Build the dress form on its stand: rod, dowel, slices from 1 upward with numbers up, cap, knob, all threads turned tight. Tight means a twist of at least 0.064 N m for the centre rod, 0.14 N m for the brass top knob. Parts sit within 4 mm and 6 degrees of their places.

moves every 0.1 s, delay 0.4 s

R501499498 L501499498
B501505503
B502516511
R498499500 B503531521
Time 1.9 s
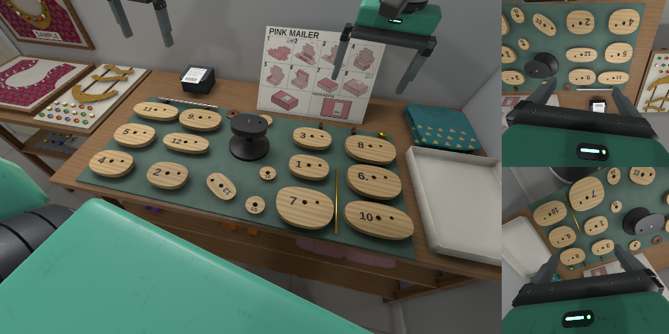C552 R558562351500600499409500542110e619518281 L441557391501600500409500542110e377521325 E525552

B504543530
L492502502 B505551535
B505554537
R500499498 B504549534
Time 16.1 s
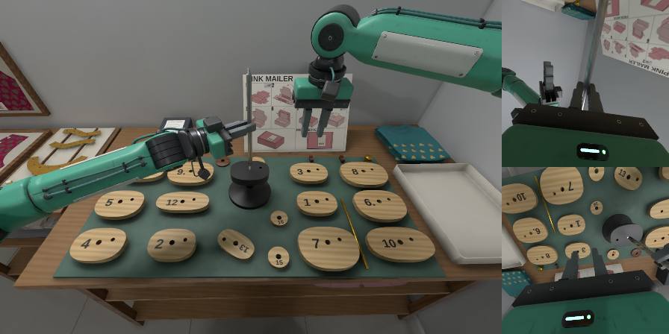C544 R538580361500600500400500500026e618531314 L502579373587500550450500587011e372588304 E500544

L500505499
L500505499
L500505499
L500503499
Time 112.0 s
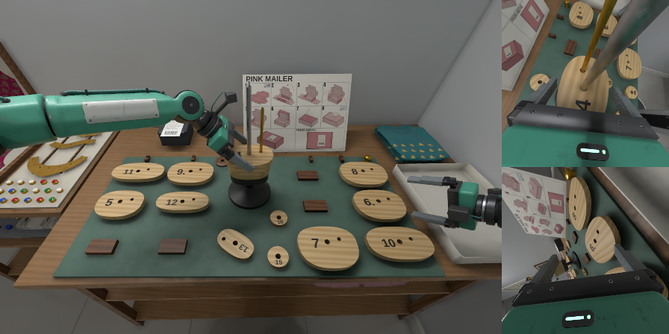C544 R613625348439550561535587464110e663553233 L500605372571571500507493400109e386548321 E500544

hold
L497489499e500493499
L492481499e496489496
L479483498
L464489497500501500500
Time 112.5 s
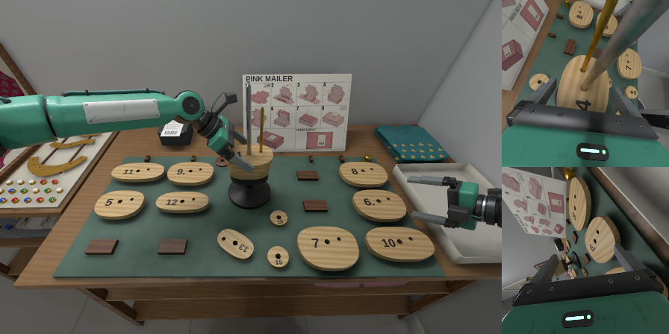C544 R613625348439550561535587464110e663553233 L500605372571571500507493401109e386549321 E500544

L453495497
L449500497500501500500e471507478
L448505496e472508477
L449510496499501500500e474510477
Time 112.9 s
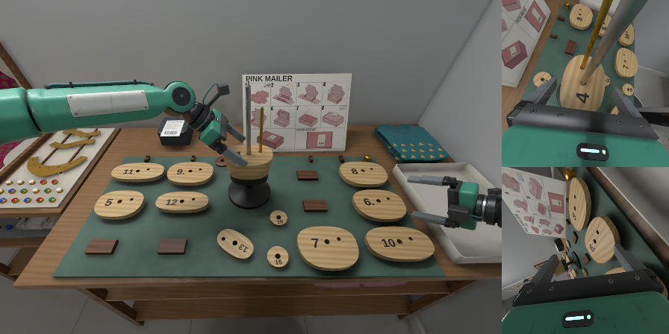C544 R613625348439550561535587464110e662553233 L494599372571571500507493401109e383545318 E500544

L450514495e477511477
L450516494500501501500e477511475
L451517491e479512476
L452518490500501500500e481512477
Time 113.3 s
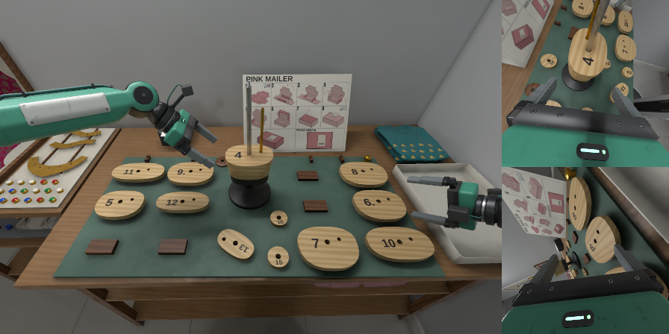C544 R613625348439550561535587464110e663553233 L472601371571571499506493400109e369549308 E500544

L452520489e483510477
L453520489501500500500
L453519488
L454519488501501500500
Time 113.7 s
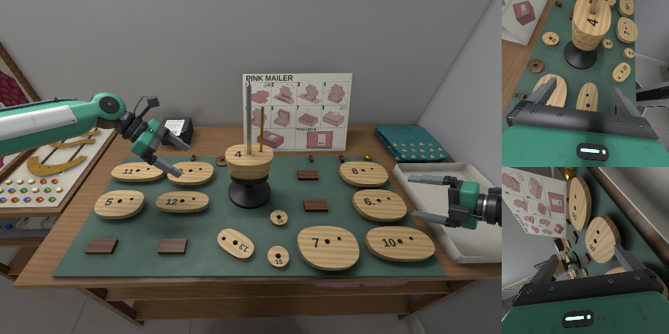C544 R613624348439550561535587464110e663553233 L451608368570571498504492400109e359553296 E500544

L454519488
L454519488501500500500
L454519489e491504480
L456519489501500500500e493502483
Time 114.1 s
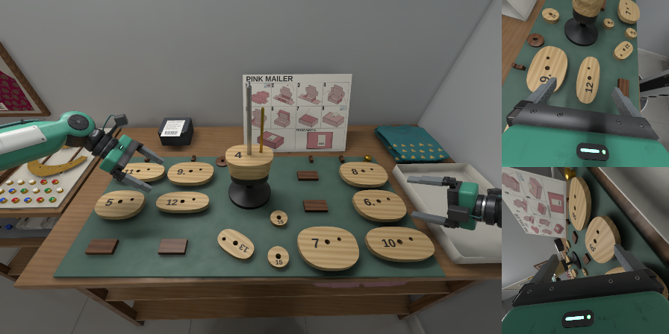C544 R613625348439550561535587464110e663553233 L430617363570571498504493400109e351558284 E500544

L466514492502500500500
L477510493
L486505496
L493502498
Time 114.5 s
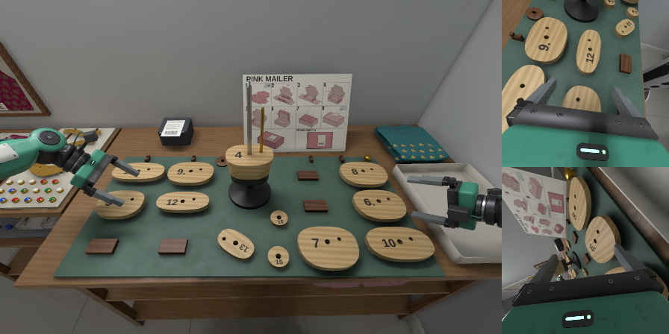C544 R613625348439550561535587464110e663553233 L409626359571571499504495400109e346561274 E500544

hold
L500500499
hold
hold
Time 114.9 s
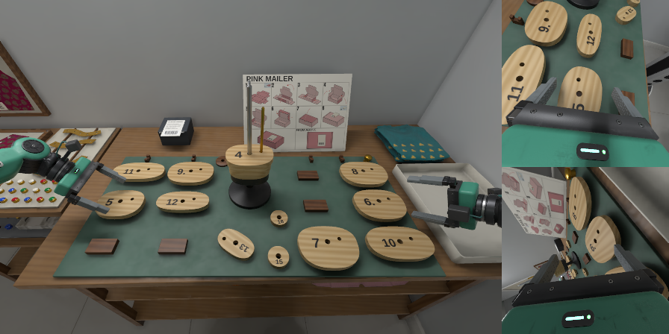C544 R613624348439550561535587464110e663553233 L400629357571571500504496400109e344562270 E500544

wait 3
L501498499
hold
L500499499
hold
hold
L499507500
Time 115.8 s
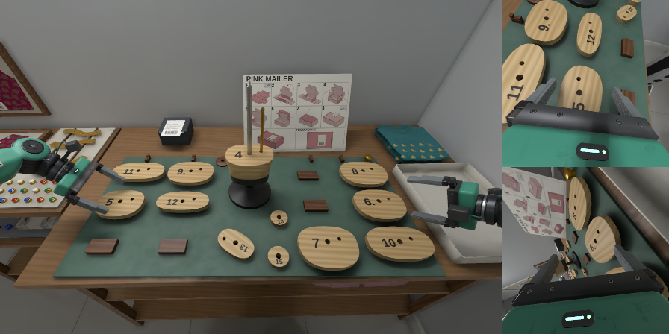C544 R613624348439550561535587464110e663553233 L400630357571571500504496400109e344562270 E500544

L498515501501500500500
L498518501
L499516500
L500515499
L500513499
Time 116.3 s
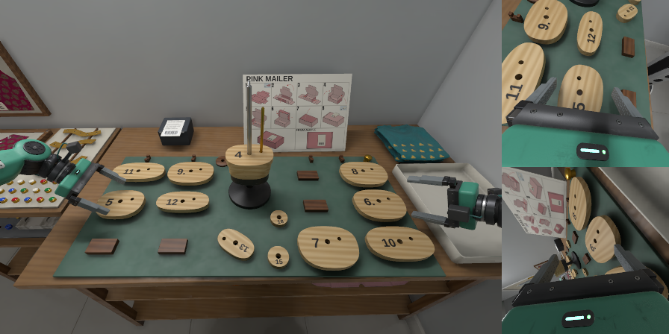C544 R613624348439550561535587464110e663553233 L400631357571571500504496400109e344562270 E500544

L500507499
L500502499
hold
L500499499500500500460
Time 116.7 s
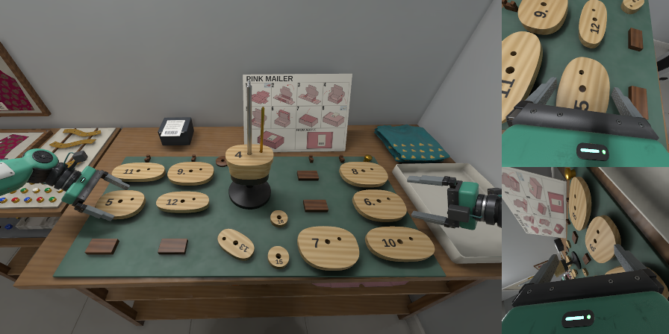C544 R613624348439550561535587464110e663553233 L399639357571571500504497400109e345565272 E500544

L500499499500500500460
L500499499500500500460
L500499499500500500490
L500499499500500500490
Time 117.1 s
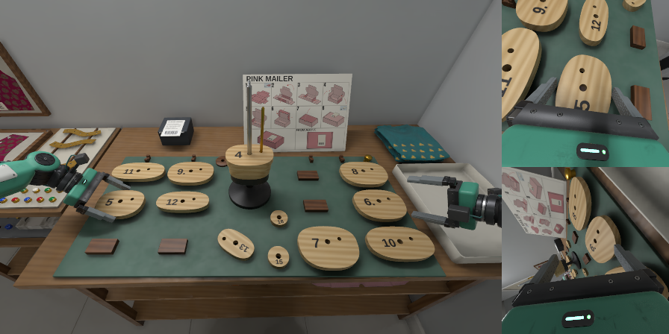C544 R613624348439550561535587464110e663553233 L399641357571571500504497400108e345565272 E500544

L500499499500500500490
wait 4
L500487499
L501475499
L506466499e498489497
L514460499e498487497
L521457499e499488499
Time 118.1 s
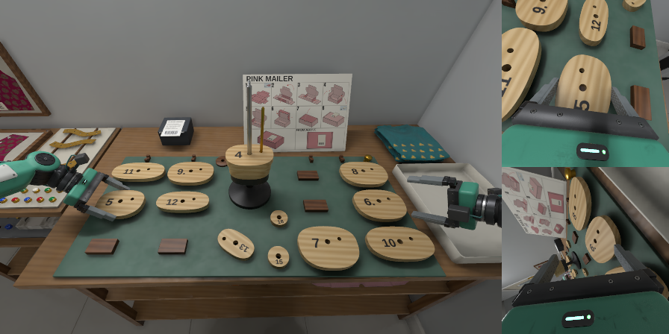C544 R613624348439550561535587464110e663553233 L399640357571571500504496400100e345565272 E500544

L527457498499500500500
L531457498
L532460497
L534461497
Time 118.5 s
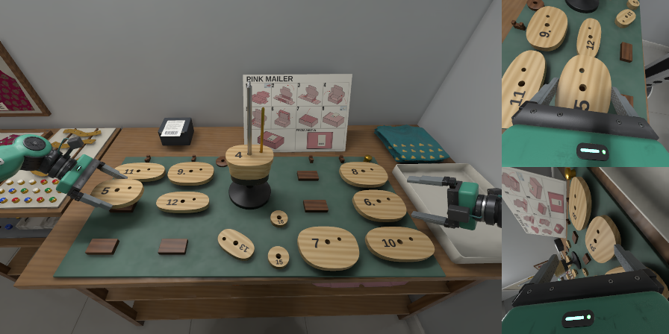C544 R613625348439550561535587464110e663553233 L404625357570571500504497400100e344561270 E500544

L535461498
L536461498499499500500e506486513
L537462497
L537463497
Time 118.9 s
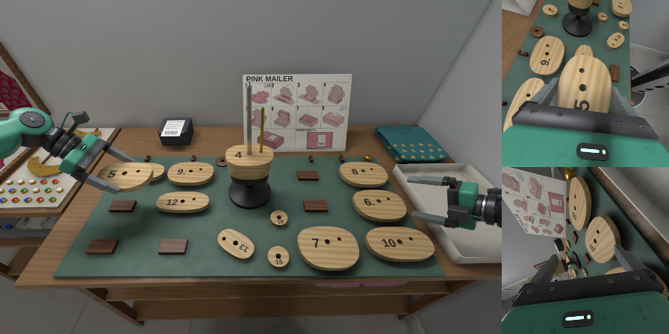C544 R613625348439550561535587464110e663553233 L417607356570571500504496400100e344557270 E500544

L537464497
L537464497
L537464496500500499500
L537465496499499499500e514481520
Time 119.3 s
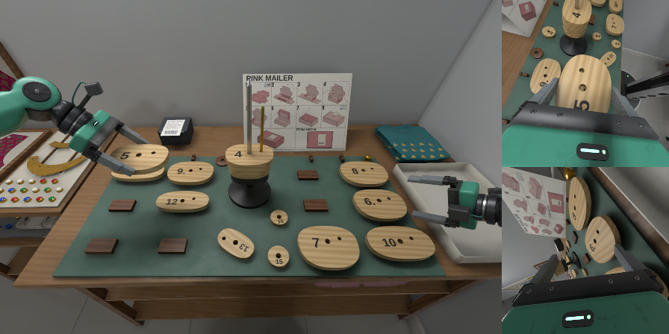C544 R613624348439550561535587464110e663553233 L434590356570571500505495400100e346551275 E500544

L538465496
L540466497
L540467498500500500500
L540468499
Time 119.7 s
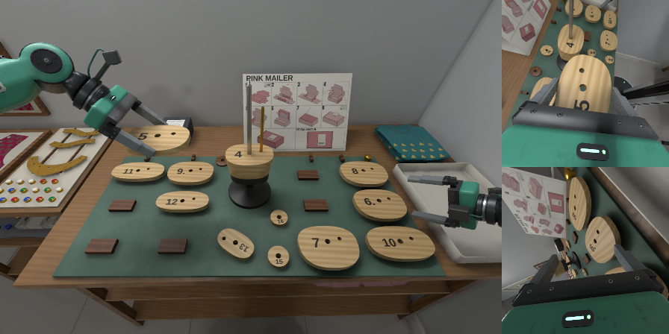C544 R613624348439550561535587464110e663553233 L450574354571571500505494400100e351545283 E500544

L541469500e525477523
L541471501500499499500e528475522
L539474501
L532479501
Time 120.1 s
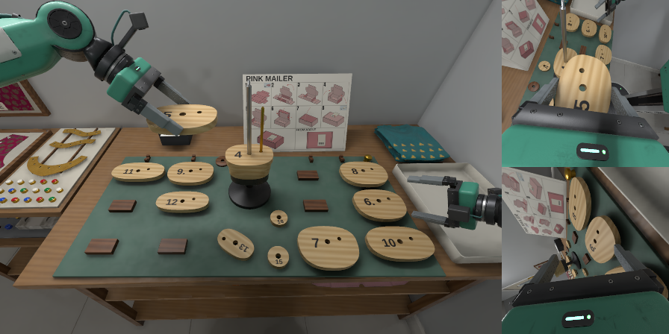C544 R613624348439550561535587464110e663553233 L468560354570571499506493400100e359537293 E500544

L522485501500500500500
L512491501
L505495500
L501497499500500499500
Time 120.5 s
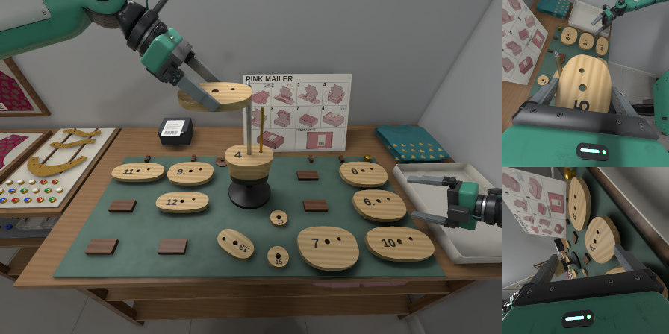C544 R613625348439550561535587464110e663553233 L486548354570571500506493400100e370526302 E500544

hold
hold
hold
hold
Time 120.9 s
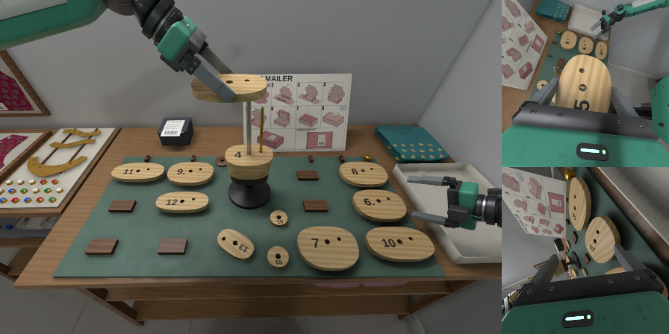C544 R613625348439550561535587464110e663553233 L492545355570571499506493400100e376523306 E500544

L497499499
hold
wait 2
R499509499 L506500512
R498518499 L514501526
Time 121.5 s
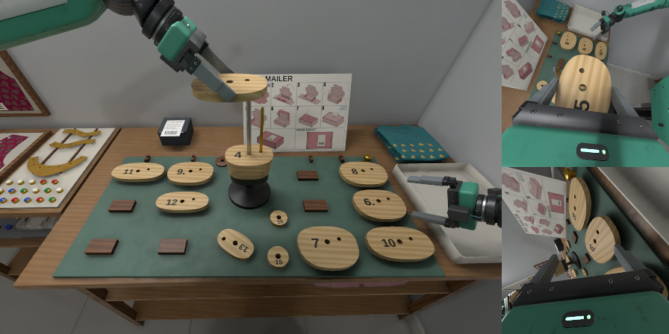C544 R613625348439550561535587464110e663553233 L492545355571571499506493400100e376523306 E500544

R498521500 L519502534e529499522
R498517501 L519503534
R495510502 L512506522
R493503504 L504512509
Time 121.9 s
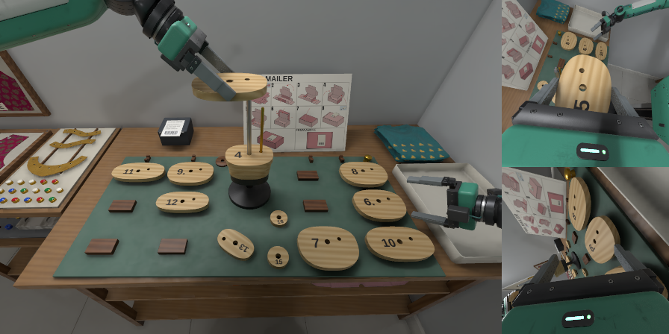C544 R613626348439550561535587464110e663554234 L493545358571571499506493400100e378524308 E500544

R491500506 L499520501
R490500507 L499526500
R494500505 L499532499
R496500503501500501460 L499531498e497512502
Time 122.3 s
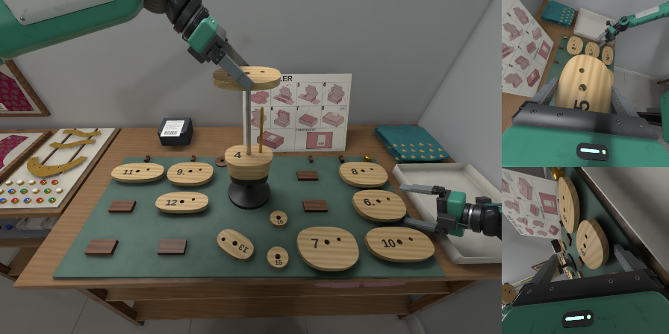C544 R612634348439550561535586464110e662558236 L500548371570571499506492400100e388524315 E500544

R497500502502500501460 L499526498e498510502
R498499502502500501460 L499520499e499509502
R499497500501500500460 L498527498e499512503
R499497499500500500460 L498539498e498518504
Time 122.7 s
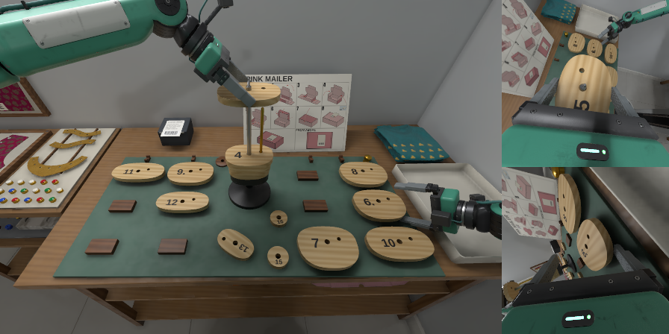C544 R610634350439551561536586463110e663560238 L501559372571571499506493400100e387530317 E500544

R499498499500500500460 L499547498e498524505
L499552498e500526506
L499548498e501522505
L499539498
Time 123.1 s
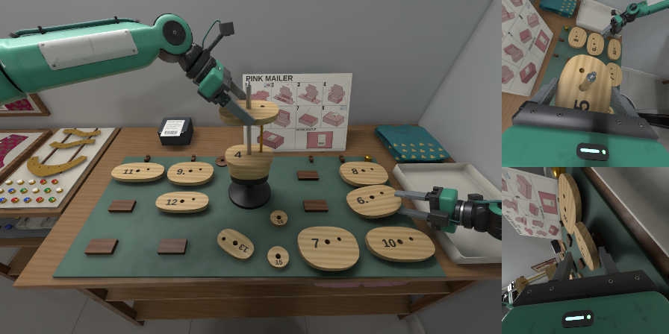C544 R609634351439550561535587464041e663561238 L500571372571571499506493400100e386534317 E500544

L499526498
L499516498499500500510
L499507498
hold
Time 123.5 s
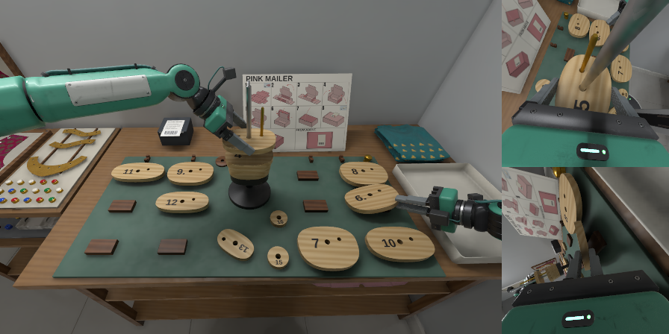C544 R609634351439550561535587464016e663561238 L501593372571571500506493400100e385544319 E500544

hold
hold
hold
hold
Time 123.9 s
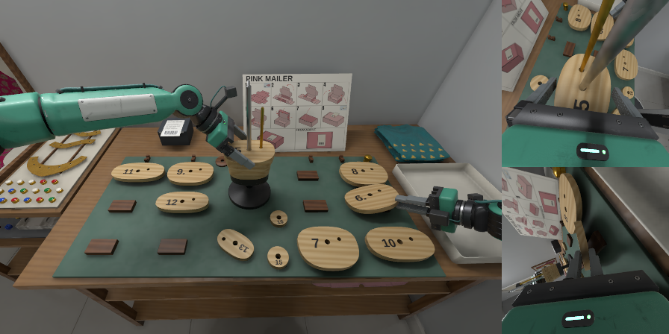C544 R609634351439550561535587464016e663561238 L501601372571571499506492401110e385548320 E500544

R499486498 L498489499
R499473498 L494481499
R499464498 L481482501500501501500
R497460499 L467487504500501502500
R492453500501500501500 L457493508498502502500e483500488
R487448501502500501500 L452499511497502502500e484504489
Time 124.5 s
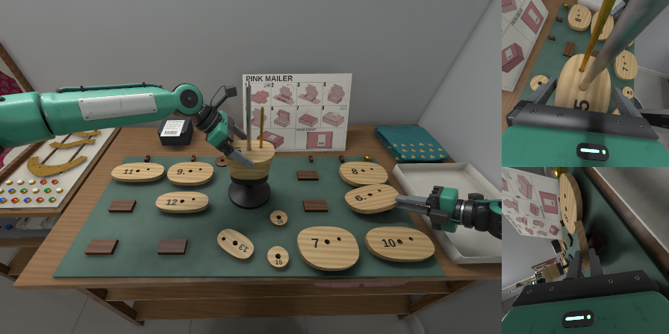C544 R609632351439550561535587464016e663560237 L500600372571571499506492401110e385548320 E500544

R482448503502500502500 L452508513498502503500e487507491
R478450504502500503500 L454517514499502503500e491510494
R474452504503500503500 L458524516499502503500
R471452504504500503500 L461530516501501503500
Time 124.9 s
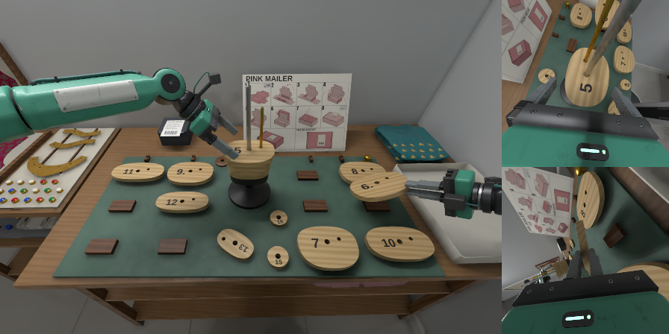C544 R608615351439550561535587464016e663553233 L488594374569572497505491401110e379546315 E500544

R469454504504500504500 L465534515503500503500
R467455504504500505500 L468537514503499504500
R466456505504500505500 L472540513504499504500
R465458505505500505500 L476540511504499504500e501512502
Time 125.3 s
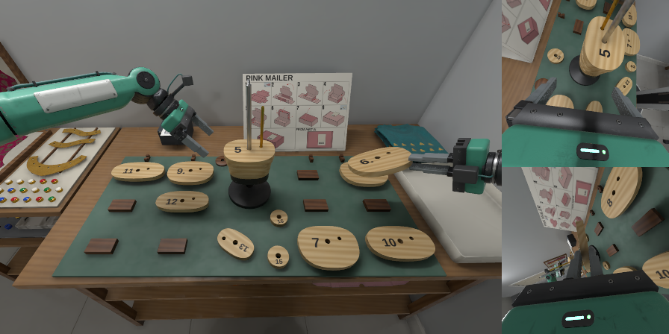C544 R599593353438547563533588467016e663550232 L468600381566575493502489401110e374550312 E500544

R464459504506501506500e497528530 L483533507503500504500
R462459503506500506500e495528536 L491524503503500504500
R461461503506500506500 L496514501
R459462504506500507500 L498507500
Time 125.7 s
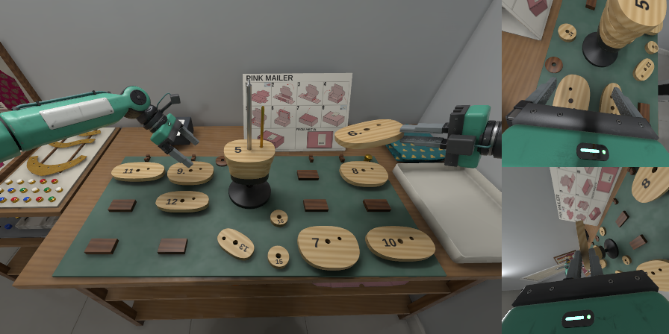C544 R585573356435539565528592472016e663555237 L454617388562579497503494400110e372558311 E500544

R457465504506500507500 L499502499500500501500
R455468503507500507500
R453472503507499507500
R451477503507499507500
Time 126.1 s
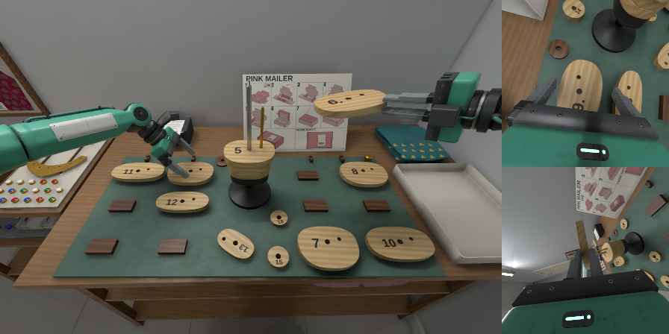C544 R568556358433529569520596480016e661568251 L449629390558582500504497400110e373561311 E500544

R450486502507500506500
R448494501506500506500e460528549
R449504501505500505500e459530541
R452511500504500504500e457531534
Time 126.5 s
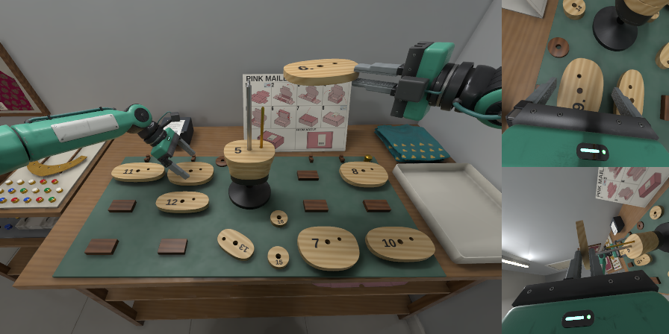C544 R549542361431515571510599489016e653578274 L449630390557582500504497400110e373561311 E500544

R464514499
R476512498
R487508498 L501498499
R494504498
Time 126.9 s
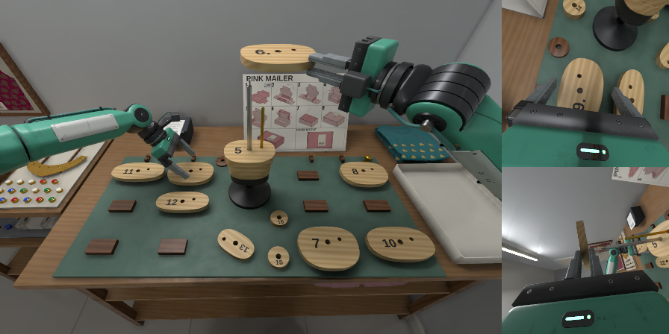C544 R529539362430504571503600497016e636590295 L449630390557582500504497400110e373561311 E500544

R498501499
R500500499501499501500
R500499499
hold
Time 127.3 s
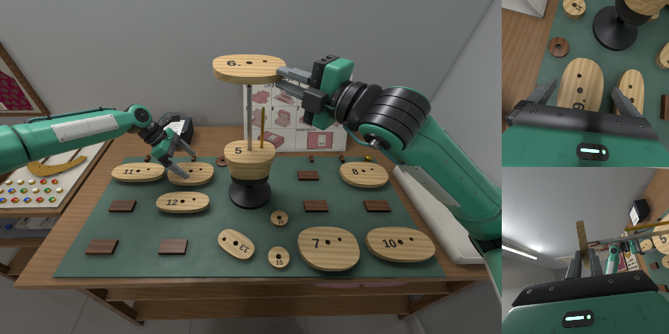C544 R514545362430501572500600499015e625599302 L449630390557582500504497400110e373561311 E500544

hold
hold
L501499499
R502498498
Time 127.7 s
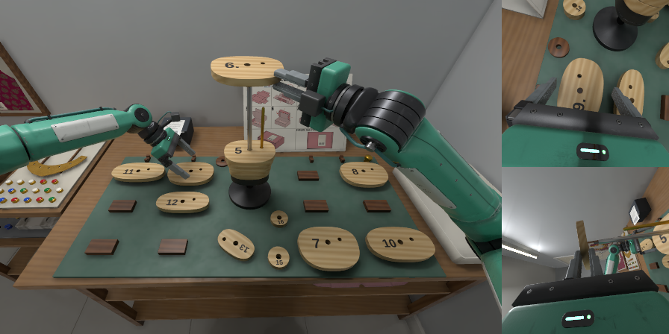C544 R513546362430500571500600500015e625600302 L449630390557582500504497400110e373561311 E500544

L501499499
hold
R500499499
hold
R500501498499502499500
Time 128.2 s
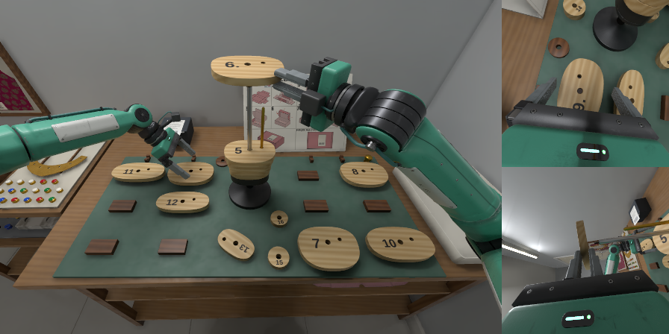C544 R514546362430500571500600500015e625599302 L449630390557582500504497400110e373561311 E500544

R500503496498506498500
R499506495497507498500e492501506
R499509496497505498500
R500512497499503499500
R501516498
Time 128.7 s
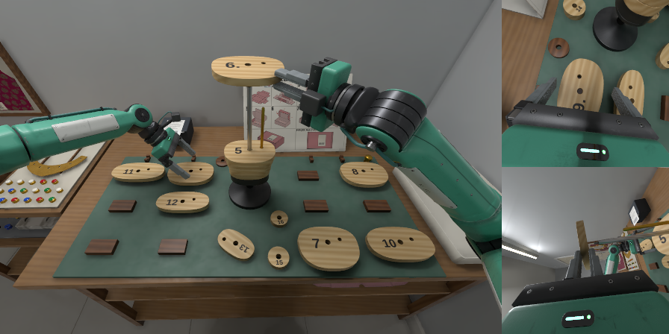C544 R514546362430501572501600499015e624599302 L449630390557582500504497400110e373561311 E500544

R501522499500500500500
R501529499e504518484
R500530499e504518483
R500524499e502515486
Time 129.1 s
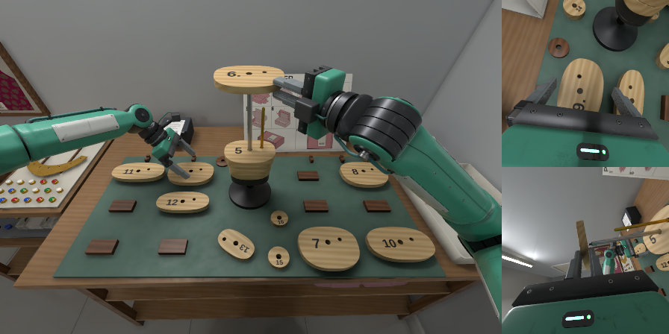C544 R513551361437506577503600495015e622601303 L449630390557582500504497400110e374561311 E500544

R500520499e501512488
R500519499
R501524499e495522483
R501536499e486540471
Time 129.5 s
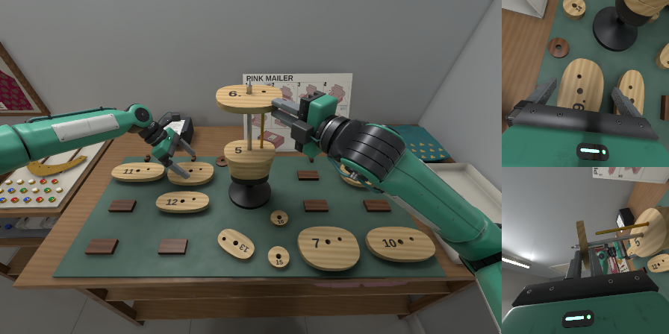C544 R513562361437506577504600495015e623609297 L449630390557582500504497400110e373561311 E500544

R501541500e480547464
R500539499e479542464
R501531499500501500500e482530472
R501521499499501499500e488517483
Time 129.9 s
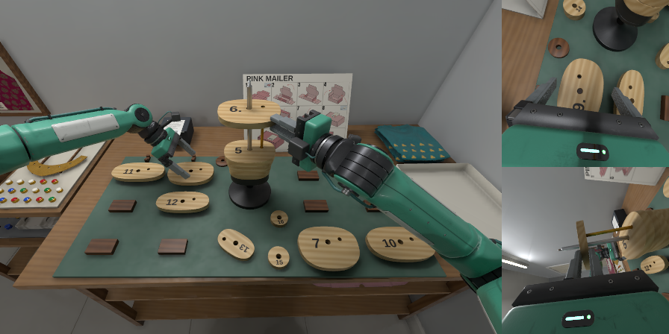C544 R513573361436506577504600495015e623616290 L449630390557582500504497400110e374561311 E500544

R500515499497501497500e493508493
R500513500496500497500e495504498
R501509500497500498500e497502499
Re498501500
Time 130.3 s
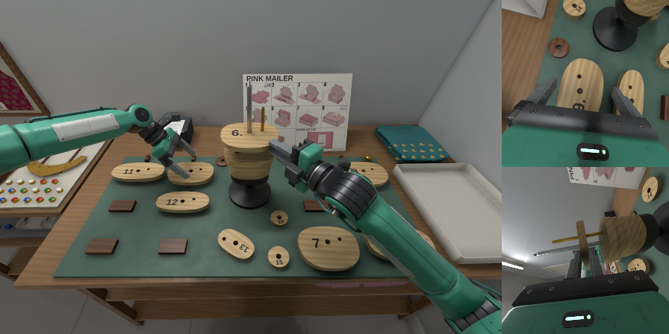C544 R513588361436506577504600495015e615633276 L449630390557582500504497400110e374561311 E500544

R501500499499500499510
R500499499500500500506
R500499499
hold
